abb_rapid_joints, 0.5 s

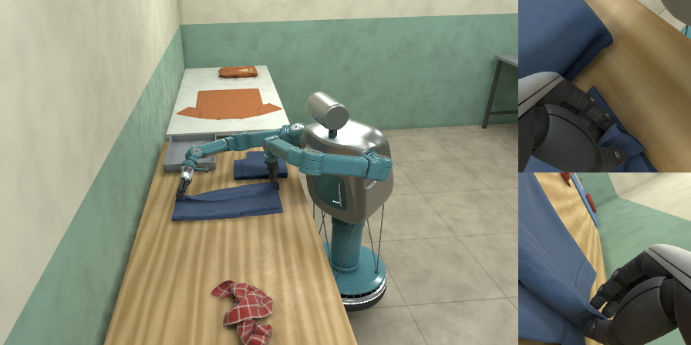R joints 89 55 -62 64 121 -41 -73, 752 -367 38, 54 12 -83, 51 74 44, 13, tips 15 33 124, 21 61 126, 4 62 125. L joints 123 -21 -92 81 109 -74 -25, 356 -175 27, 24 35 -91, 52 74 42, 14, tips 16 -33 124, 21 -62 125, 4 -62 125. Torso joints 109. Base. Camera 1515 1158 1018, -55 -69 -46, -77 63 -2
T_ROB_R: MoveAbsJ [88.7,55.4,-62.3,63.8,121.1,-40.8,-73.4], vmax, fine, tool0;
T_ROB_R: g_MoveTo 13.1;
T_ROB_R: Set_thumb [14.8,33.4,124.2];
T_ROB_R: Set_index [21.4,60.9,126.0];
T_ROB_R: Set_middle [4.1,62.2,124.9];
T_ROB_L: MoveAbsJ [123.1,-21.2,-92.4,81.0,108.8,-73.8,-24.5], vmax, fine, tool0;
T_ROB_L: g_MoveTo 13.8;
T_ROB_L: Set_thumb [15.5,-33.2,124.0];
T_ROB_L: Set_index [20.7,-62.0,124.9];
T_ROB_L: Set_middle [4.3,-62.1,125.2];
Set_torso [109.4];
Set_base [0.0,0.0,0.0];

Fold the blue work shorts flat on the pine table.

T_ROB_R: MoveAbsJ [89.9,55.4,-62.7,64.0,120.1,-41.4,-72.0], vmax, fine, tool0;
T_ROB_R: g_MoveTo 47.6;
T_ROB_R: Set_thumb [15.1,15.1,124.2];
T_ROB_R: Set_index [20.9,77.6,124.9];
T_ROB_R: Set_middle [4.0,78.0,125.1];
T_ROB_L: MoveAbsJ [123.7,-21.3,-91.3,80.6,109.3,-74.6,-24.5], vmax, fine, tool0;
T_ROB_L: g_MoveTo 47.5;
T_ROB_L: Set_thumb [15.1,-15.2,124.5];
T_ROB_L: Set_index [20.9,-78.1,125.4];
T_ROB_L: Set_middle [4.4,-78.1,125.6];
